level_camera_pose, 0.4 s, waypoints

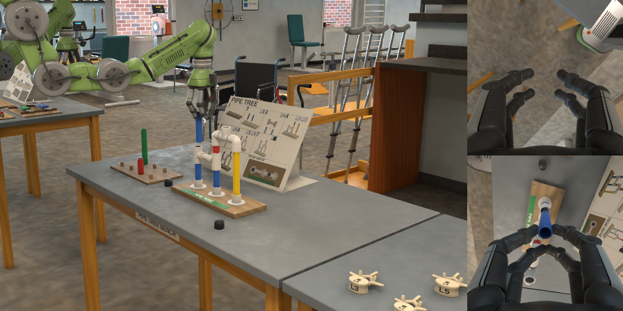R -99 348 1792, 0 100 0, 58 0 82, 15, tips 18 -15 146, 18 16 146, -18 6 146, -18 -4 146. L -680 281 2349, 0 100 0, -36 0 -93, 33, tips 18 25 146, 18 -25 147, -18 -24 147, -18 24 147. Base. Camera 1467, 0 26 97, 100 0 0
R475587698500600500558500582015t500500500i500500500m500500500r500500500 L330570837500600500464500407033t500500500i500500500m500500500r500500500 B500500500

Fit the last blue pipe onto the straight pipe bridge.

R474591699500600500558500582000t500516493i500477490m500476487r500524485
